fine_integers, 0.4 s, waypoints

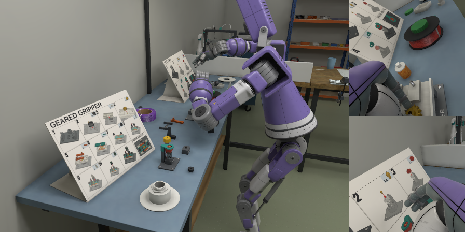R 496 -370 226, 66 24 -71, 34 -94 0, 83, tips 15 -2 124, 24 95 125, 7 96 125, -10 40 66. L 381 -47 67, -2 -2 -100, -44 90 -1, 5, tips 15 -33 125, 15 -61 126, 7 -45 63, -10 -43 55. Base. Camera 31 1462 657, 29 -87 -39, -95 -32 0
49581,-37006,22574,-27458,-4870,-11300,8254,1483,-213,12428,2380,9531,12523,667,9551,12539,-989,3986,6577,38060,-4739,6716,7046,-30374,216,459,1488,-3346,12462,1532,-6108,12586,660,-4502,6279,-1023,-4319,5542,0,0,0

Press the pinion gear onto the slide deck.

49734,-37052,22598,-27456,-4866,-11300,8230,1493,-225,12425,2377,9549,12520,662,9569,12539,-988,3988,6516,38018,-4622,6945,7026,-30296,76,0,1627,-5060,11924,1749,-4588,12086,653,-4519,6344,-1026,-4322,5534,-17,-18,2
